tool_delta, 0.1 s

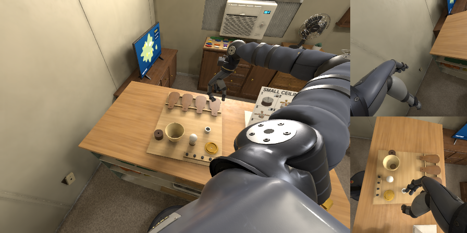R 214 459 495, 24 82 -52, -67 53 53, 36, tips 15 21 124, 24 72 125, 6 72 125, -10 40 66, -21 39 60. L -466 284 -36, 0 100 0, 64 0 -77, 96, tips 15 12 123, 21 -106 124, 4 -106 125, -13 -107 122, -28 -104 102. Base. Head -40 50. Camera 777, 0 77 64, 100 0 0

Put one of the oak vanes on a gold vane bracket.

R467504482483488479501t500500500m500500500r500500500l501500499 L500500500 B500500500 E500500
